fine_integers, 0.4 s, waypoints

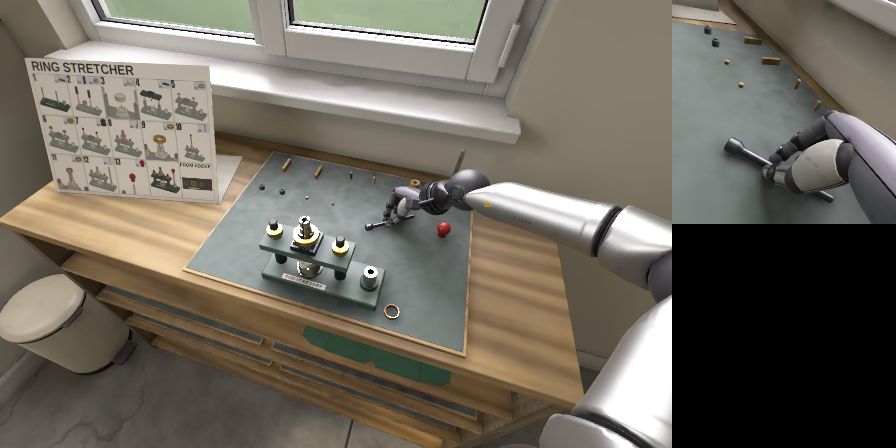R 558 -227 825, -2 44 -90, 100 4 0, 0, tips 13 30 105, 14 45 106, 6 37 57, -9 35 50. Base. Head -12 49. Camera 127 -18 1338, 65 -14 -75, -21 -98 0
55813,-22706,82459,-19221,-20094,-4390,0,1327,3032,10490,1360,4517,10597,560,3723,5653,-852,3494,4987,0,0,0,-2110,8466

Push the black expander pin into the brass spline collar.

55795,-22922,82241,-19260,-20071,-4363,0,1371,3783,10281,1461,3777,10345,559,3720,5592,-852,3494,4964,-47,-67,-4,-2112,8466
